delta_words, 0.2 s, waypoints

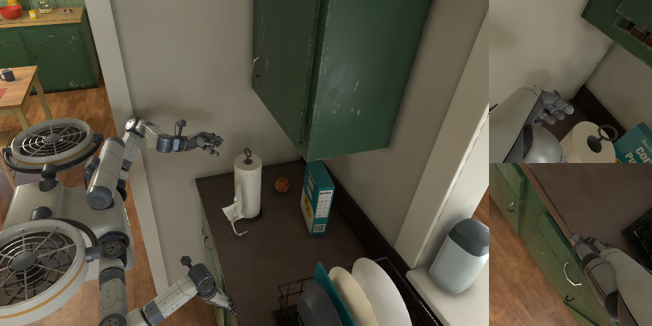R -121 1092 630, -35 90 -27, 71 44 55, 29, tips 56 104 74, 27 144 97, 4 153 102, -18 145 98, -39 120 89. L -102 812 1186, 90 44 -9, -9 -2 -100, 76, tips 15 -1 124, 21 -92 125, 4 -93 125, -13 -93 121, -28 -94 107. Camera 2107, 0 60 80, 100 -1 0

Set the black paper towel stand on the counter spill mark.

done
